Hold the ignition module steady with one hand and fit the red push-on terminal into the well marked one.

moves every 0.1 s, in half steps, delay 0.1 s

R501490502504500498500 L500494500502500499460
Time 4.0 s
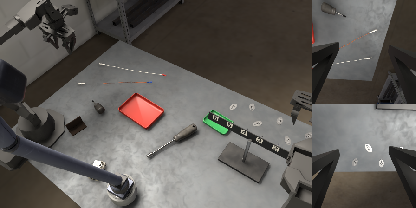C550 R597686377499600499413500550066 L391666466499600499413500550066

R486478502508492499500 L508498503500504496460
R462462503515480500500 L518506507497512493460
R427440504524462500500 L530516513496520491464
R398420506530448500500 L538522516493522488500
R376418506534436503500 L542526516492524486500
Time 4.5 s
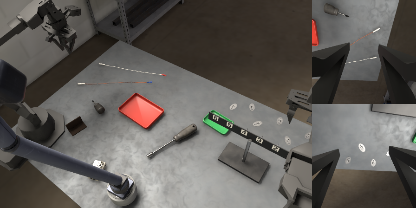C550 R588680378498600507406496535066 L395668467502600497418504557029

R363426506531430506500 L548532516491528484500
R357440504528424509500 L556536517492532482500
R357454504523422512500 L563540518490534478500
R360466505519420513500 L568542520491534475500
R362476508515420515500 L571542521492534473500
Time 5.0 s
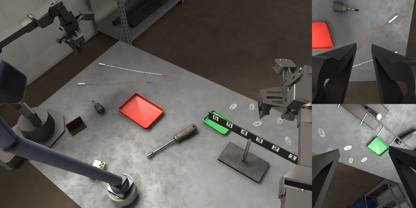C550 R561670380484597519403488481066 L406675470513598488435517574020

R362482510514420516500 L571540523494534472500
R360484514512420517500 L574540524496534471500
R359488516510420518500 L577540525497534469500
R356490515508420518500 L580540528499532468500
R353490512509422520500 L581540530500532465500
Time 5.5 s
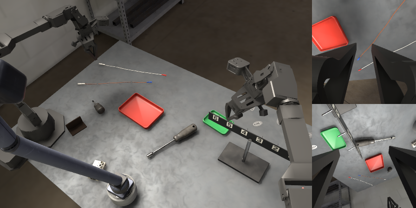C550 R534670382465593510430481431066 L420685474527594479461530587020

R349490509510422522500 L583538534502530464500
R348490508510422524500 L584536533505528463500
R346490507509422526500 L586536532508526464500
R343494506510422528500 L588536531510524463500
R340498505511422530500 L591538532511524465500
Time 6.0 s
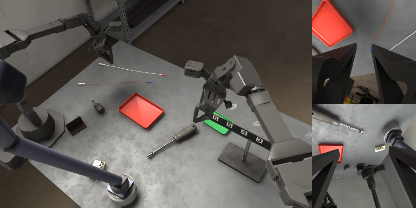C550 R504670384451586491481479404066 L435695480542587473488534593020

R336508504510424533500 L592538531513524464500
R334520505511426535500 L590538530515522465500
R333534503509430535500 L590536530518520466500
R335544503507434536500 L592536530519518468500
R342558499505440535500 L592534530519516468500
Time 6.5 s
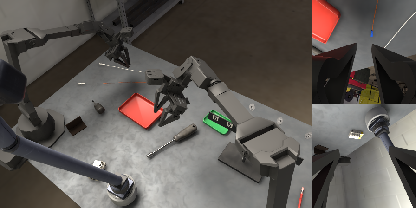C550 R472678385444576467535486407066 L451706485555579473511525596020

R352572497501446532500 L587534529518514470500
R365588496498452529500 L583530529519512474500
R373598495497456528500 L576528528518510477500
R379604492499462527500 L570524526517508479500
R382602486500466526500 L564522522515508480500
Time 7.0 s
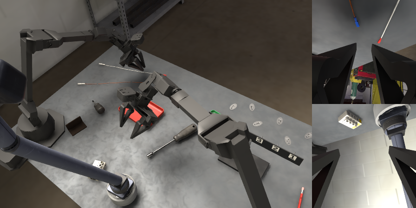C550 R448696384445566449564494423066 L464715490563573475523513596020

R389592481504470524500 L558518523514506483500
R399578479507474521500 L553514521513504485500
R414560479508480518500 L548508520511504486500
R428542481508484514500 L544504516510502489500
R448522486507488512500 L536498513509502490500
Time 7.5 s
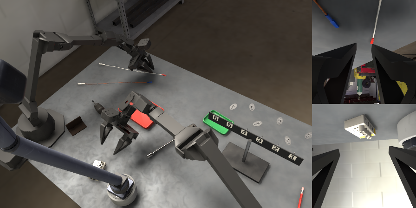C550 R427718380448560440578504437066 L474722493568570478528503596020

R468504492
hold
hold
hold
R495482502 L511482506
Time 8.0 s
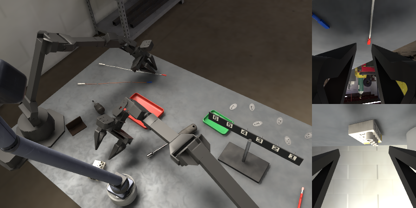C550 R423721379449560439580507440066 L476723494569569479529501596020

R490496498 L518486505500498496500
R486514493 L525492507
R479522487502498505500 L533496505496496495500
R477526477501496506500 L537498504495496493500
R476524476501496508500 L538498503495498493500
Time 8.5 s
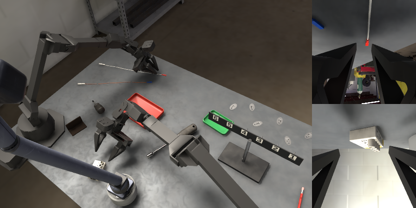C550 R422726378449560439580508440066 L479725494570568478527503596020

R477518477501496508500 L537500504496498495500
R482516484 L532500503498500496500
R485510487501498506500 L527498501
R490506491 L520496500
R490500493 L516492502
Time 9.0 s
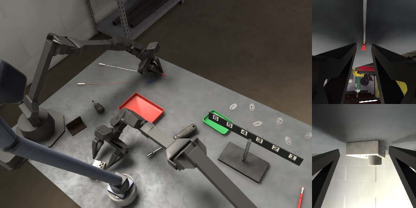C550 R419732374448559438581510443066 L483729495570567477527506596021

hold
R494494496
hold
hold
hold
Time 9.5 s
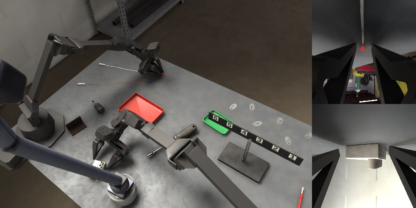C550 R419732374447557437580509441066 L483729495570567477527506596021

R490474498505498507500 L509470500504502494500
R487456501504500509500 L505456502
R486452502 L507464501
R483450501 L510474502502500495500
R485452500504500509500 L512478503503500497500
R486456498504498509500 L512482503
L512484503
